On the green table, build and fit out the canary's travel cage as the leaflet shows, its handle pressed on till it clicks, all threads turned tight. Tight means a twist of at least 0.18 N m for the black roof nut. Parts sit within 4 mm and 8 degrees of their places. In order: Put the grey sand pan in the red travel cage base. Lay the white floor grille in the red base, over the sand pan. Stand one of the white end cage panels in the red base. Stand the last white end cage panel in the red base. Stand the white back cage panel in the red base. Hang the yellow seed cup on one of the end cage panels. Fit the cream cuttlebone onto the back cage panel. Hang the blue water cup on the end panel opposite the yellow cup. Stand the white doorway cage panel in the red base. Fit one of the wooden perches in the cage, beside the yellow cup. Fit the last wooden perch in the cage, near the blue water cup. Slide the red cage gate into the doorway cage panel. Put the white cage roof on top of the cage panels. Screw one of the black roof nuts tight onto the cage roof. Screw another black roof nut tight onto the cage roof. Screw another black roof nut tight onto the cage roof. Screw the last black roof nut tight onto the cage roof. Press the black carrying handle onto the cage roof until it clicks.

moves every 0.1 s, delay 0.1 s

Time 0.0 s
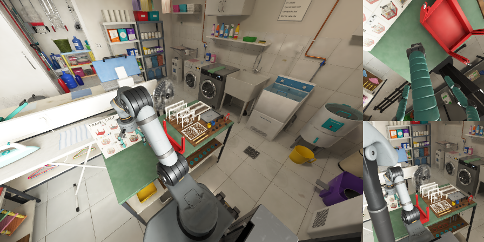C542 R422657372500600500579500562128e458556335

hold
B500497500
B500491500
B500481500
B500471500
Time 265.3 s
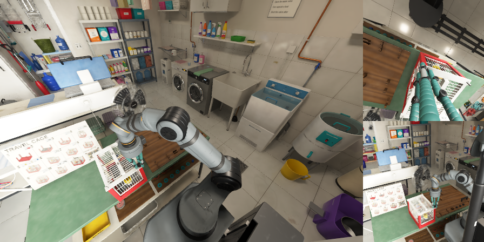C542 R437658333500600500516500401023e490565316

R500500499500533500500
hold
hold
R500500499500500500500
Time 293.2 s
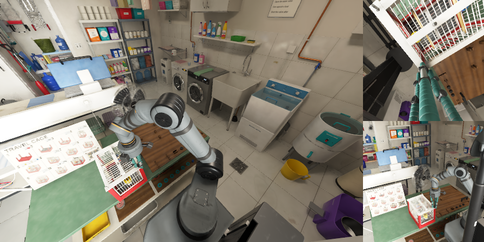C542 R437658333500600500430500571023e487556320

R500499499501555500500
R500499499500556500500
R500499499500556500500
R500499499500555500500e503505498
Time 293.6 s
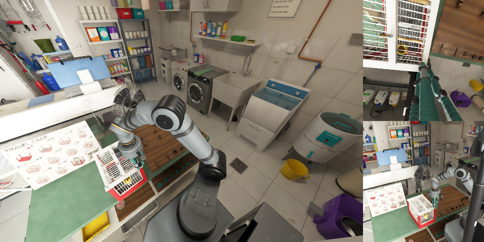C542 R437658333500600500506500600023e488557319

R500499500500555500500
R500499500500556500500
R500499500501556500500
R500499500501556500500
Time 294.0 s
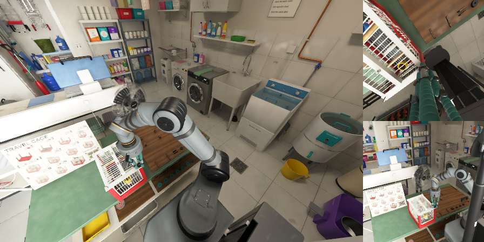C542 R437658333500600500578500563023e488558319

R500499500500556500500e502505498
R500499500500555500500
R501499500500556500500
R501499500500557500500
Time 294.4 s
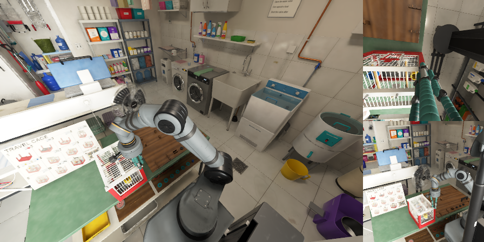C542 R437658333500600500599500485023e489560318

R501499500500557500500
R501499500500557500500e502507497
R501499500500558500500
R501499500500559500500
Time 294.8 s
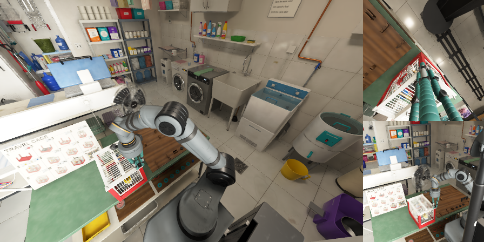C542 R437658333500600500557500418023e490562317

R501499499500560500500
R501499499500556500500
R500499499500537500500
hold
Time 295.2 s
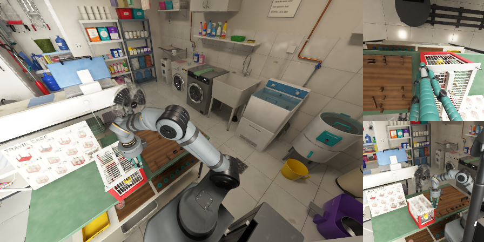C542 R437658333500600500480500402024e490564316

hold
hold
R500499500500502500500
R500499500500502500512
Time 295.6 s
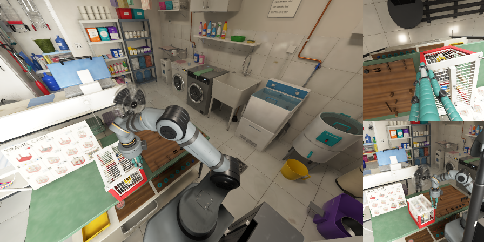C542 R437658333500600500468500405023e490564316

hold
hold
hold
hold
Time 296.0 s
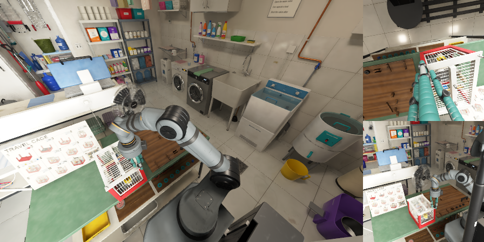C542 R437658333500600500466500406036e490564316

hold
R501492500
R502484502500498500500
R506479507500495500500
R512480512500491500500
